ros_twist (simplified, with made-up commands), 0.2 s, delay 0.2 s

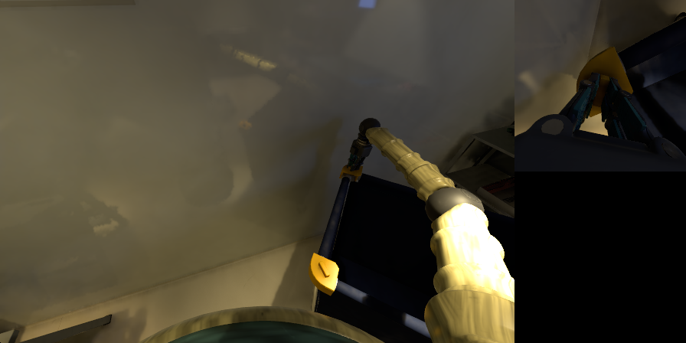R 912 -590 62, 0 0 -100, -98 -21 0, 15. Base. Head -5 42. Camera 134 -9 767, 74 -6 -67, -9 -100 0

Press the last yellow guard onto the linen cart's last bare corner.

twist: {linear: {x: 0.000, y: 0.002, z: -0.044}, angular: {x: 0.00, y: 0.00, z: 0.00}}
gripper: {position: 0.000}
cmd_vel: {linear: {x: 0.000, y: 0.000}, angular: {z: 0.00}}
head: {pan: 0.00, tilt: 0.00}
